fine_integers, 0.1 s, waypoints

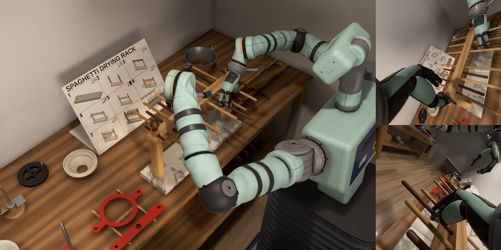R 418 81 248, -3 10 -99, -5 99 11, 5, tips 13 33 105, 19 52 107, 2 51 107. L 440 332 386, 0 0 -100, -87 50 0, 35, tips 12 -16 105, 18 -63 105, 4 -63 105. Base. Camera -174 992 1250, 45 -53 -72, -76 -65 1
41784,8054,24809,757,-31064,-1639,526,1257,3331,10455,1924,5155,10731,203,5078,10727,44026,33163,38570,15724,-27153,32,3458,1224,-1564,10472,1785,-6270,10533,352,-6294,10517,0,0,0

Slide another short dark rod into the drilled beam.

41976,8066,24832,585,-31119,-1615,0,1274,4222,10160,1876,4721,10557,251,4640,10564,43964,33116,38611,15927,-27058,68,3527,1239,-1484,10439,1828,-6342,10570,316,-6330,10515,-1,-3,1
